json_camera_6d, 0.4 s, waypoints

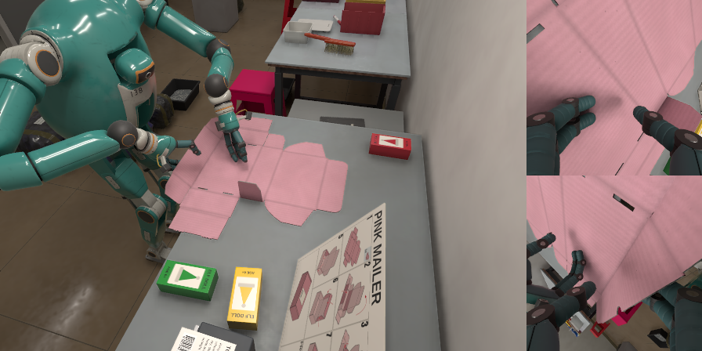R -230 -54 1007, 53 21 82, -76 55 35, 50, tips 0 -31 146, 12 38 148, -12 33 147. L -73 -60 1047, 31 92 23, 37 11 -92, 46, tips 0 32 146, 12 -31 147, -12 -30 146. Base. Camera 726, -3 -71 -70
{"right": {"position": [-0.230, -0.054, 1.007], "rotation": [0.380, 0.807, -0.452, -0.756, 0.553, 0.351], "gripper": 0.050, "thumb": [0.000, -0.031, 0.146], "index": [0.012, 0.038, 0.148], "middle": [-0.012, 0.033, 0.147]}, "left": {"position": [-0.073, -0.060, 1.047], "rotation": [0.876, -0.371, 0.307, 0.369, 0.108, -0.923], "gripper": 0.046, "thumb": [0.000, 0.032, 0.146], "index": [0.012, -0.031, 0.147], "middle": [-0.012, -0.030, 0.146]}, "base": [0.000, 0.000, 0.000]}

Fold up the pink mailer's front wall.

{"right": {"position": [-0.183, -0.068, 0.989], "rotation": [0.558, 0.622, -0.549, -0.741, 0.672, 0.009], "gripper": 0.033, "thumb": [0.000, -0.032, 0.146], "index": [0.012, 0.025, 0.146], "middle": [-0.012, 0.029, 0.147]}, "left": {"position": [-0.074, -0.049, 1.064], "rotation": [0.875, -0.371, 0.311, 0.377, 0.117, -0.919], "gripper": 0.073, "thumb": [0.000, 0.032, 0.146], "index": [0.012, -0.055, 0.148], "middle": [-0.012, -0.060, 0.147]}, "base": [0.000, 0.000, 0.000]}
